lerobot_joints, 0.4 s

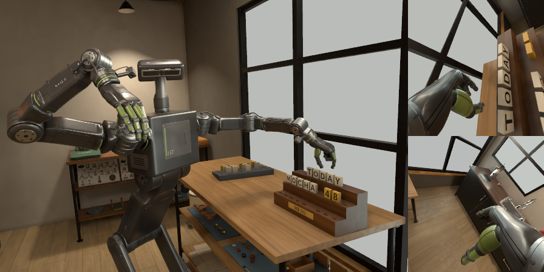R joints 44 109 1 118 111 -88 27, 306 -389 465, 0 0 -100, 100 0 0, 96, tips 15 -12 123, 21 106 124, 4 106 125, -13 107 122, -28 104 102. L joints 72 74 -72 88 59 -55 21, 550 509 195, 5 24 -97, -100 -6 -6, 18, tips 15 -24 124, 15 -71 126, 6 -43 74, -10 -40 66, -22 -39 60. Torso joints 453. Base. Camera 937 -879 566, -61 77 -15, 79 61 -6
{"right_j1.pos": 44.0, "right_j2.pos": 109.0, "right_j3.pos": 1.4, "right_j4.pos": 118.3, "right_j5.pos": 110.7, "right_j6.pos": -88.5, "right_j7.pos": 27.1, "right_grip.pos": 100, "right_thumb_x.pos": 15.0, "right_thumb_y.pos": -12.1, "right_thumb_z.pos": 123.1, "right_index_x.pos": 21.1, "right_index_y.pos": 105.7, "right_index_z.pos": 124.2, "right_middle_x.pos": 3.9, "right_middle_y.pos": 106.3, "right_middle_z.pos": 125.3, "right_ring_x.pos": -12.5, "right_ring_y.pos": 106.7, "right_ring_z.pos": 121.6, "right_little_x.pos": -28.2, "right_little_y.pos": 104.4, "right_little_z.pos": 102.2, "left_j1.pos": 71.6, "left_j2.pos": 74.0, "left_j3.pos": -72.1, "left_j4.pos": 87.6, "left_j5.pos": 58.9, "left_j6.pos": -54.8, "left_j7.pos": 20.5, "left_grip.pos": 19, "left_thumb_x.pos": 15.3, "left_thumb_y.pos": -23.8, "left_thumb_z.pos": 124.2, "left_index_x.pos": 15.1, "left_index_y.pos": -70.7, "left_index_z.pos": 125.7, "left_middle_x.pos": 6.2, "left_middle_y.pos": -43.1, "left_middle_z.pos": 74.1, "left_ring_x.pos": -9.8, "left_ring_y.pos": -40.4, "left_ring_z.pos": 65.8, "left_little_x.pos": -21.6, "left_little_y.pos": -39.2, "left_little_z.pos": 59.7, "t1.pos": 453.3, "forward.pos": 0.0, "left.pos": 0.0, "turn_left.pos": 0.0}

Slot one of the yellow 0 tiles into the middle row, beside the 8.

{"right_j1.pos": 44.9, "right_j2.pos": 109.2, "right_j3.pos": 1.3, "right_j4.pos": 118.8, "right_j5.pos": 111.1, "right_j6.pos": -88.9, "right_j7.pos": 27.5, "right_grip.pos": 100, "right_thumb_x.pos": 14.9, "right_thumb_y.pos": -12.0, "right_thumb_z.pos": 123.1, "right_index_x.pos": 21.1, "right_index_y.pos": 105.6, "right_index_z.pos": 124.3, "right_middle_x.pos": 3.9, "right_middle_y.pos": 106.3, "right_middle_z.pos": 125.3, "right_ring_x.pos": -12.6, "right_ring_y.pos": 106.7, "right_ring_z.pos": 121.6, "right_little_x.pos": -28.2, "right_little_y.pos": 104.3, "right_little_z.pos": 102.2, "left_j1.pos": 71.4, "left_j2.pos": 74.8, "left_j3.pos": -72.1, "left_j4.pos": 88.3, "left_j5.pos": 59.1, "left_j6.pos": -54.5, "left_j7.pos": 20.6, "left_grip.pos": 19, "left_thumb_x.pos": 15.3, "left_thumb_y.pos": -22.9, "left_thumb_z.pos": 125.0, "left_index_x.pos": 15.5, "left_index_y.pos": -70.2, "left_index_z.pos": 125.7, "left_middle_x.pos": 6.1, "left_middle_y.pos": -43.3, "left_middle_z.pos": 74.4, "left_ring_x.pos": -9.8, "left_ring_y.pos": -40.3, "left_ring_z.pos": 65.5, "left_little_x.pos": -21.4, "left_little_y.pos": -39.2, "left_little_z.pos": 59.8, "t1.pos": 453.2, "forward.pos": -50.3, "left.pos": 35.7, "turn_left.pos": 2.8}
